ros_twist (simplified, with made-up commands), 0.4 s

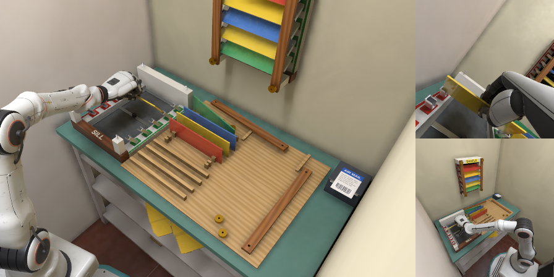R 775 110 121, 51 -12 -85, 83 -17 53, 0, tips 21 57 176, 33 77 178, 9 77 177, -15 61 79, -31 60 72. Base. Camera -129 -638 1034, 64 28 -72, 42 -91 2

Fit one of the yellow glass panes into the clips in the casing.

twist: {linear: {x: 0.024, y: -0.017, z: -0.043}, angular: {x: -0.03, y: -0.15, z: -0.01}}
gripper: {position: 0.000}
thumb: {thumb_x: 0.000, thumb_y: 0.000, thumb_z: 0.000}
index: {index_x: 0.000, index_y: 0.000, index_z: 0.000}
middle: {middle_x: 0.000, middle_y: 0.000, middle_z: 0.000}
ring: {ring_x: 0.000, ring_y: 0.000, ring_z: 0.000}
little: {little_x: 0.000, little_y: 0.000, little_z: 0.000}
cmd_vel: {linear: {x: 0.000, y: 0.000}, angular: {z: 0.000}}
